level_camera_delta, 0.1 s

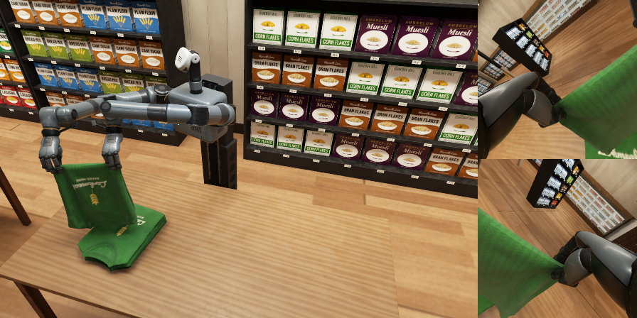R -736 817 1028, 1 99 -12, 8 -12 -99, 3, tips 12 32 123, 24 50 125, 6 52 127, -13 47 121. L -522 819 1049, 1 99 -11, -8 11 99, 2, tips 18 -31 124, 24 -50 125, 6 -51 126, -13 -48 121. Base. Camera 1253, 0 60 80, 100 0 0

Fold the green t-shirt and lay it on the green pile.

R496500483494507500497t511542480i498477488m500484491r500500500 L498500471493507501498t505458479i498525487m500515491r500500500 B500500500
